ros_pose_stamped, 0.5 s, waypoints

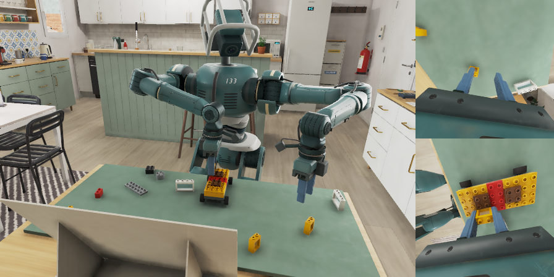R 379 91 84, 0 0 -100, 97 23 0, 31. L 451 409 109, -1 1 -100, -95 30 1, 46. Base. Camera 1196 424 546, -86 -37 -36, -40 92 1
right_pose: {position: {x: 0.3792, y: 0.0910, z: 0.0845}, orientation: {x: 0.621, y: 0.784, z: 0.001, w: 0.001}}
right_gripper: {position: 0.0309}
left_pose: {position: {x: 0.4511, y: 0.4094, z: 0.1091}, orientation: {x: 0.593, y: -0.805, z: -0.007, w: 0.001}}
left_gripper: {position: 0.0455}
base: {forward: 0.0000, left: 0.0000, turn_left: 0.000}

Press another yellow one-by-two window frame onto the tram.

right_pose: {position: {x: 0.3793, y: 0.0908, z: 0.0863}, orientation: {x: 0.621, y: 0.784, z: 0.001, w: 0.001}}
right_gripper: {position: 0.0429}
left_pose: {position: {x: 0.4529, y: 0.4109, z: 0.1079}, orientation: {x: 0.593, y: -0.805, z: -0.007, w: 0.001}}
